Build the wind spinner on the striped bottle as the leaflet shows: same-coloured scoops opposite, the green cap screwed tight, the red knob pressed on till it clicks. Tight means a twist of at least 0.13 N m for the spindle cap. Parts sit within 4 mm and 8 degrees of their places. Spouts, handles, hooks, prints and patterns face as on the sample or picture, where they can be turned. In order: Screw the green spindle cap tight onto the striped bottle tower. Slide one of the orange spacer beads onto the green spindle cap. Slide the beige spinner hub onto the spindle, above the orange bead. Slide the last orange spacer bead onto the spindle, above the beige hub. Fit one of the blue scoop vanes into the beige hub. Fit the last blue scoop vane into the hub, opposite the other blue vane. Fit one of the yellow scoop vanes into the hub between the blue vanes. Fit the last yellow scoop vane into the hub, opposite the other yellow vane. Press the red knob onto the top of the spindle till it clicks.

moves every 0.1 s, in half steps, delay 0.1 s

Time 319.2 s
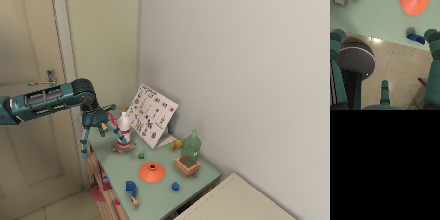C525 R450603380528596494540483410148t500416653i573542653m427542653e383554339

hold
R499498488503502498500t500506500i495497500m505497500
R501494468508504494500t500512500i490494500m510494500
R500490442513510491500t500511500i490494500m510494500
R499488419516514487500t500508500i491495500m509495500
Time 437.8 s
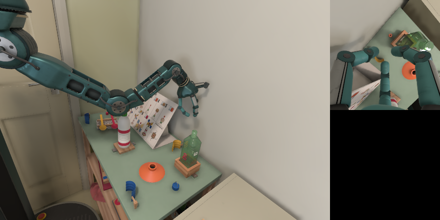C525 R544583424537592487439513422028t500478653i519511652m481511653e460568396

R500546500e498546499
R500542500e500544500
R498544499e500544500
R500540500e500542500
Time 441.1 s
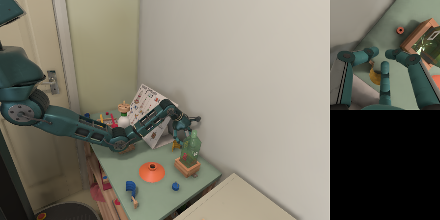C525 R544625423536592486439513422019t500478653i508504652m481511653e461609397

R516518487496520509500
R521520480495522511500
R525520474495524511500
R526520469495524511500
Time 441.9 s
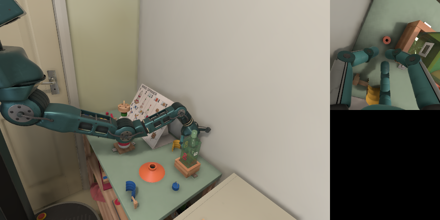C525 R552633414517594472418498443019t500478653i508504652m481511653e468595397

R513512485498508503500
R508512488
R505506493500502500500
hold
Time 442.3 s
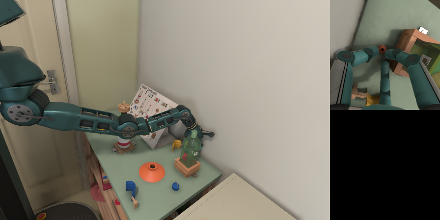C525 R554636410514594470416495447019t500478653i508504652m481511653e470592396

hold
R504502498499502502500
R507506493
R508508491499502502500
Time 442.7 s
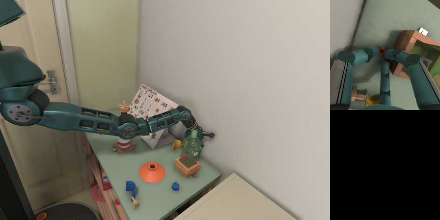C525 R554636410513594470415495448019t500478653i508504652m481511653e471590396

R508512491502502501500
R507510493500502500500
R507510493500502500500
hold
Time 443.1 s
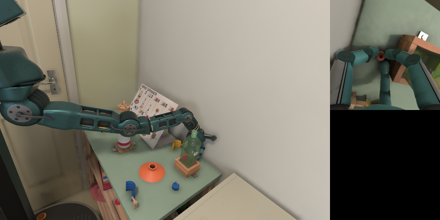C525 R556638408512595470414494449019t500478653i508504652m481511653e472587395

hold
hold
Rt500506500m505497500
hold
hold
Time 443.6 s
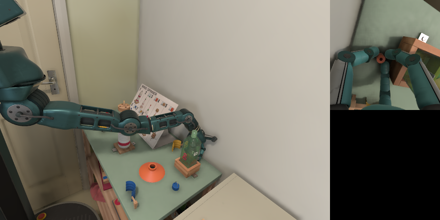C525 R556639408512595470414494449015t500481653i508504652m483510653e472586395

Rt500503500m503498499
Rt500504499m505497498
Rt500505498m506496497
Rt500505498m508496496
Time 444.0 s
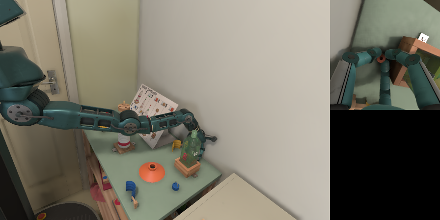C525 R556639408512595470414494449012t500483653i508504652m485509653e472586395

Rt500505497m509495495
Rm509495495
hold
hold
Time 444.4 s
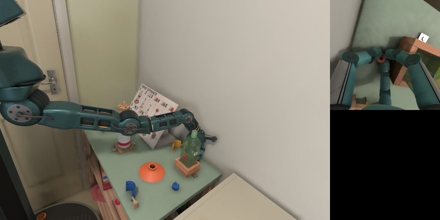C525 R556639408512595470414494449011t500483652i508504652m486508652e472586395

R497494505
R490486510501498498500
R485478519502494497500
R479474524502490497500
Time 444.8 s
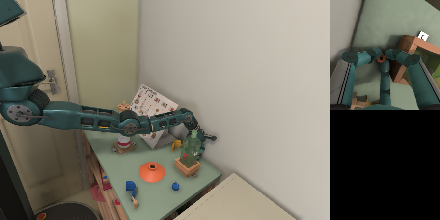C525 R555637409513595470415495448011t500483652i508504652m486508652e471591396

R476472532502486494500
R472474537503482492500
R469474539504478491500
R469476539505476489500
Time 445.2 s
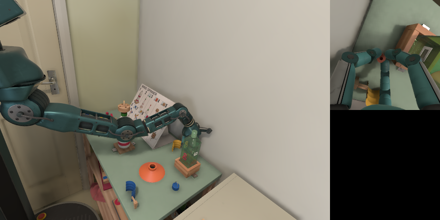C525 R550631416520594474421500439011t500483652i508504652m486508652e466600398

R470478533506474487500
R475478526506474487500
R482482516505478489500
R487486508503482492500
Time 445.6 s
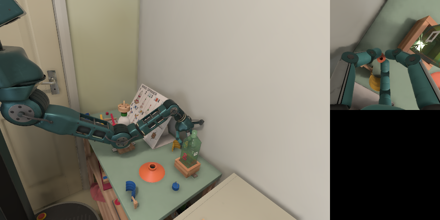C525 R545626423533593483434510426011t500483652i508504652m486508652e461609397

R493492503502490497500
hold
hold
hold
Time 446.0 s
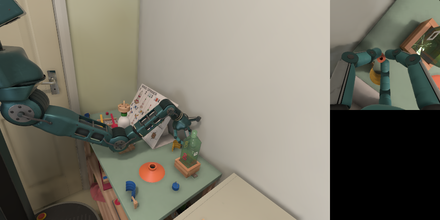C525 R544625424537592486439513422011t500483652i508504652m486508652e460610396

R500496500
R500490500e500492500
R500482500e500484500
R500474500e500476500
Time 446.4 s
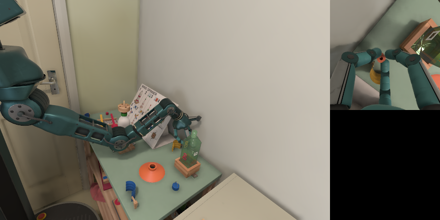C525 R544623424536592486439513422011t500483652i508504652m486508652e461608396

R500470500e500470500
R500464500e500464500
R500458500e500458500
R500450500e502454501
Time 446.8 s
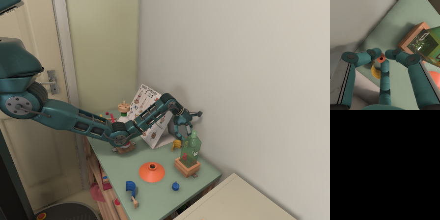C525 R544616424536592486439513422011t500483652i508504652m486508652e461601396

R500450500e502454501
R500454500e500456500
R500456500e500456500
R500458500e500458500
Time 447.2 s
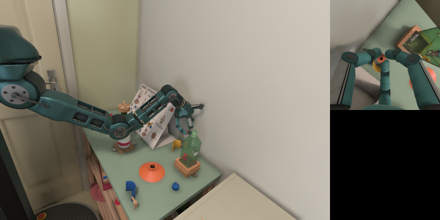C525 R544605424537592486439513422011t500483652i508504652m486508652e461591397

R500458500e500460500
R500462500e498462499
R500460500e498460499
R498460499e498460499
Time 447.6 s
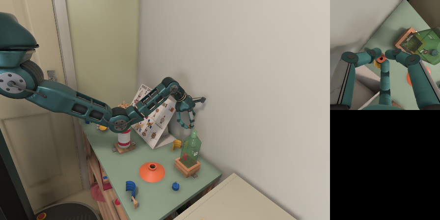C525 R544597424536592486439513422011t500483652i508504652m486508652e461583397

R500456500e500458500
R500458500e500458500
R500458500e500458500
R500460500e498460499
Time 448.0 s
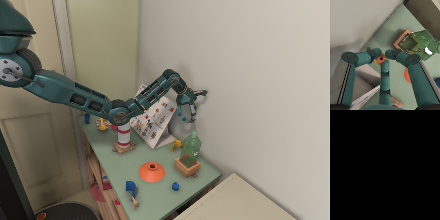C525 R544588424536592486439513422011t500483652i508504652m486508652e461574397

R500460500e498460499
R500456500e500458500
R500460500e498460499
R500456500e500458500
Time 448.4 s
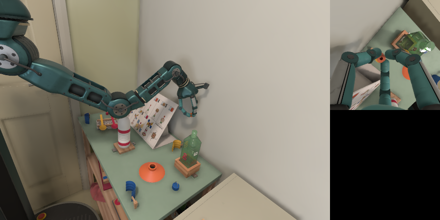C525 R544579424537592486439513422011t500483652i508504652m486508652e461565397

R500458500e500458500
R500456500e500458500
R500460500e498460499
R500460500e498460499
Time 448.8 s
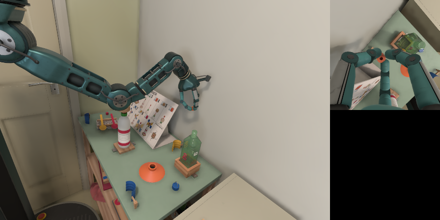C525 R544571424537592486439513422011t500483652i508504652m486508652e461556397

R500460500e498460499
R500460500e498460499
R500456500e500458500
R500458500e500458500
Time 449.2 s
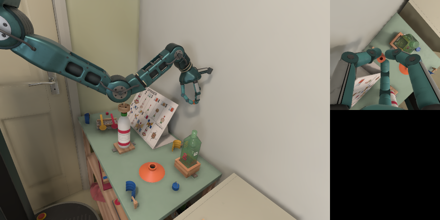C525 R544562424536592486439513422011t500483652i508504652m486508652e461548397

R500458500e498460499
R500458500e498460499
R500460500e498460499
R500460500e498458499
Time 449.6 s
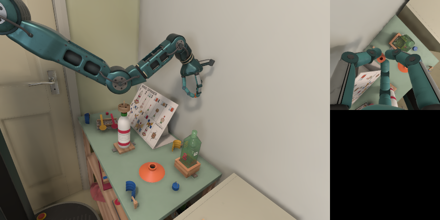C525 R544553424537592486439513422011t500483652i508504652m486508652e461539397

R500458500e498458499
R500456500e500458500
R500456500e500458500
R500456500e500458500
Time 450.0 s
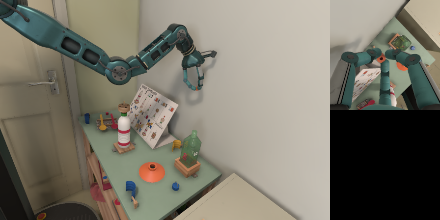C525 R544544424537592486439513422011t500483652i508504652m486508652e461530397

R500458500e500460500
R498462499e498462499
R500460500e498460499
R500458500e500458500
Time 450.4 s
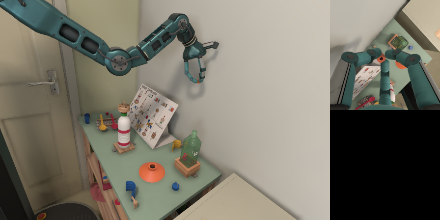C525 R544536424537592486439513422011t500483652i508504652m486508652e461522397

R500462500e498460499
R500468500e497464498
R500476500e497470498
R500482500e498480499
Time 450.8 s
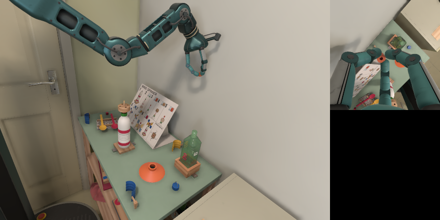C525 R544529424536592486439513422011t500483652i508504652m486508652e461514396

R500490500e500490500
hold
hold
R496478499501498498500
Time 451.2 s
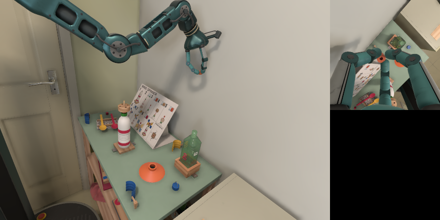C525 R544529424536592486439513422011t500483652i508504652m486508652e460513396

R488462499505494496500
R469466496512486493500
R448486494518480491500
R426504491520474489500
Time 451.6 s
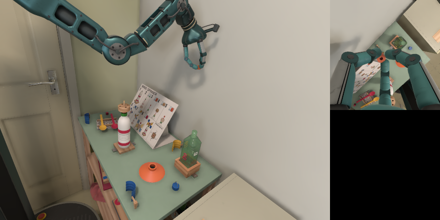C525 R538523423542591497447521418011t500483652i508504652m486508652e458518393

R411518492518470488500
R400528495514470490500
R394534496507472493500
R396540497501474498500
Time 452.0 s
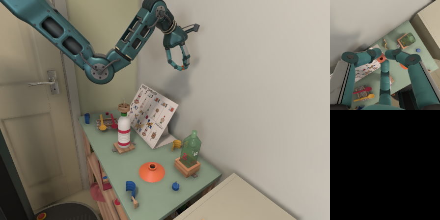C525 R519527423548587515466533412011t500483652i508504652m486508652e445534385

R396542500497474501500
R396544500493476503500
R398544501491478503500
R398546501487480505500
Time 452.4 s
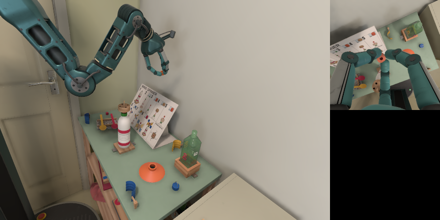C525 R497536422545587519482530406011t500483652i508504652m486508652e430543382

R400548502484482506500
R401550503478484507500
R405554505474486509500
R411558507470488511500
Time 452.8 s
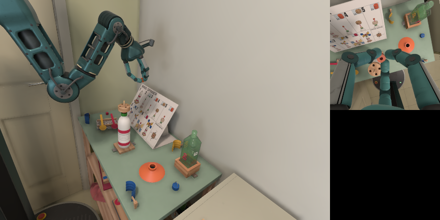C525 R476547423539591511492515401011t500483652i508504652m486508652e417549381

R418562507468490512500
R436568505472492510500
R456574504478496507500
R478564500
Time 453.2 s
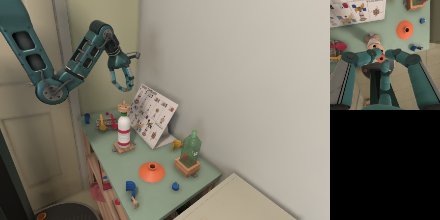C525 R463561423533594494497495400011t500483652i508504652m486508652e406551379

R493548500
R500526500500500500500
hold
hold
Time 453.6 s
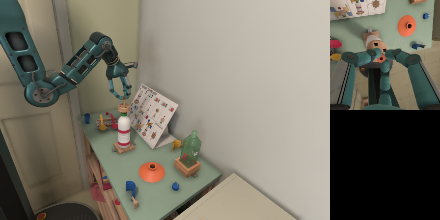C525 R462567423532594493497493400011t500483652i508504652m486508652e402552376

hold
hold
hold
R500502500502500501500
R500506500
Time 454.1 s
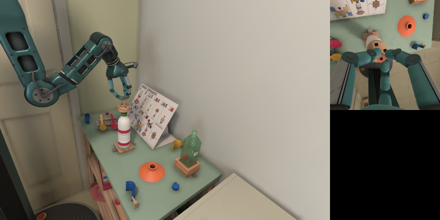C525 R462567423532594493497493400011t500483652i508504652m486508652e402552376

R500508500501500503500
R500508500
R500508500
R500510500
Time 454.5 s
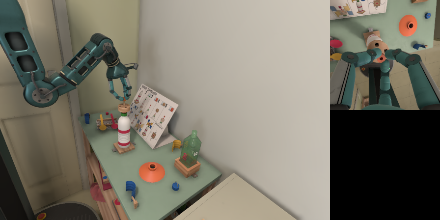C525 R462569424531595493498494400011t500483652i508504652m486508652e402552375

R500510500
R500508500
hold
hold
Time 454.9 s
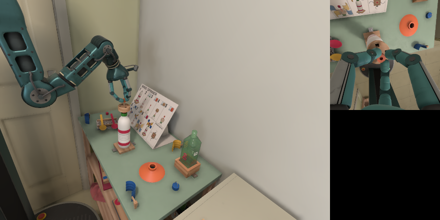C525 R462571424531595493498494400011t500483652i508504652m486508652e401552375

hold
R500512500
R500522500
R498526499
R498520499
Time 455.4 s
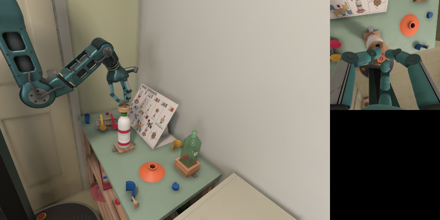C525 R462574424531595493497494400011t500483652i508504652m486508652e400552373

R500512500
hold
hold
Rt500492500i505503500m495503499
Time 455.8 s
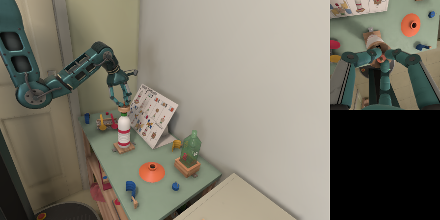C525 R461576423531595493497494400011t500483652i508504652m486508652e399552373

Rt500493499
Rt500494498
Rt500497500i505503500m494503501
Rt500499501i505503499m497502501
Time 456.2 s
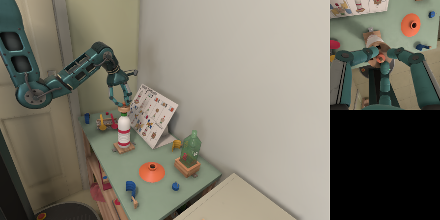C525 R461576423531595493497494400024t500476651i513507652m481511651e399552373

Rt500501502i505503500
Ri506503501m498501502
Rt500501500m499501502
hold
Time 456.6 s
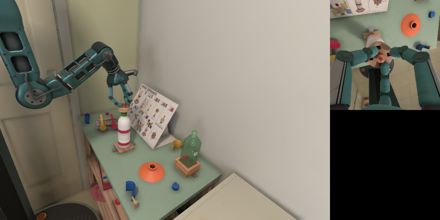C525 R461576423531595493497494400029t500477653i519511652m480511652e399552373

Rm498501502
hold
Rm496502502
R502500501t500501500i499500500m500500499
R500484500m500500499
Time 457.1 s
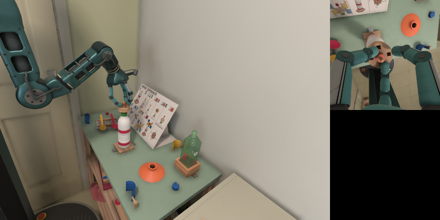C525 R461576424531595493498494400029t500477652i520512653m480511653e399552373

R500466500498496499500
R490460500495480494500
R479468503490464490500m500500501
R472484502485452487500
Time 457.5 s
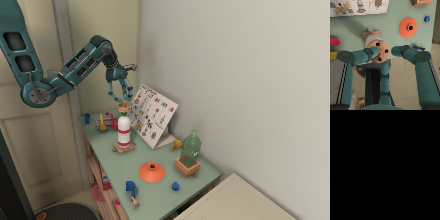C525 R460569424536593494510490401028t500478652i519511653m481511652e401552375

R471496504483446486500
R471506507483442486500
R472508510484442484500
R472512510484442484500
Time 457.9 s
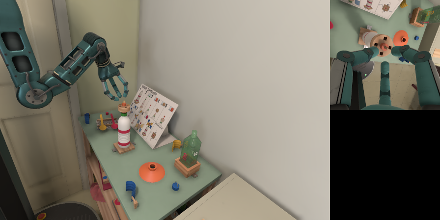C525 R454569425547588500546475415028t500478652i519511653m481511653e397553372

R473512511487442484500
R471512514487442484500
R471514514487444484500
R471516514485444483500
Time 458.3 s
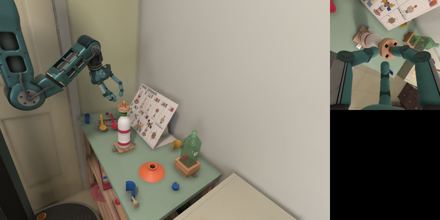C525 R448571428555582513572461443028t500478652i519511653m481511653e394553368

R471518514486442481500
R471518514486442481500
R474520514485444480500
R474520514485444480500
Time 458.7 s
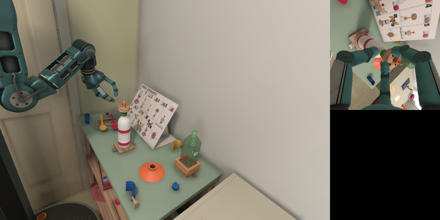C525 R442575432558577528581445480028t500478652i519511653m481511653e391553364

R474522514483444479500
R474524514483446479500
R475524512481446478500
R478524511481446478500
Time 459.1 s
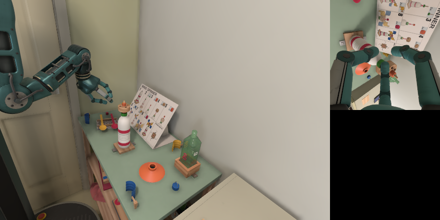C525 R436580435555571543569432523028t500478652i519511653m481511653e389552360

R478524511481446478500
R478526511480446476500
R479526510480446476500
R479526510480448476500
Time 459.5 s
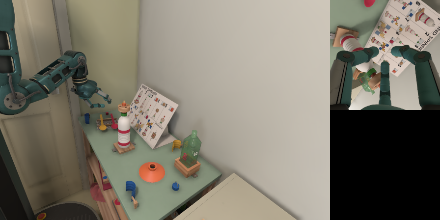C525 R432585437550570552546428552028t500478652i519511653m481511653e390552357

R479524510480448476500
R479524513480448476500
R479524513481448475500
R478522514481446475500
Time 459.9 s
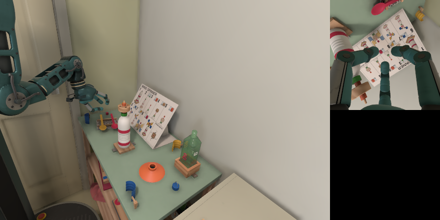C525 R428590440541570559510432573028t500478652i519511653m481511653e391552356

R478520514481446475500
R479520517481448475500
R478520519484448474500
R476520520484448474500
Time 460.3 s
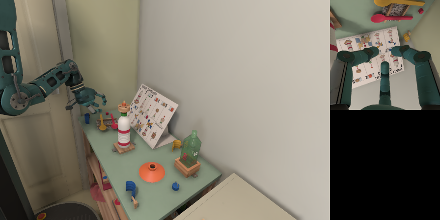C525 R423594444530571563469445577028t500478652i519511653m481511653e392552356

R478520519482448473500
R476518520482448473500
R475516522484446474500
R474516524485446473500
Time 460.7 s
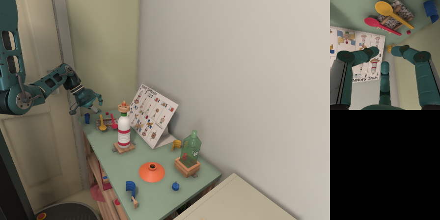C525 R418598448519575564432463564028t500478652i519511653m481511653e394552356

R476516525486448471500
R473516525486448471500
R473516525485448473500
R474516528486448471500
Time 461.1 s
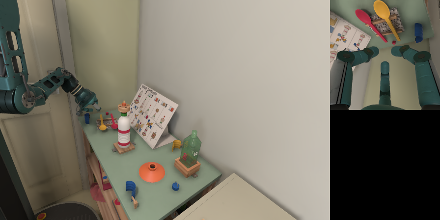C525 R412602453511578561408486536028t500478652i519511653m481511653e395552358

R474516528487448469500
R472516527487450469500
R472516527487450469500
R473516530487448469500
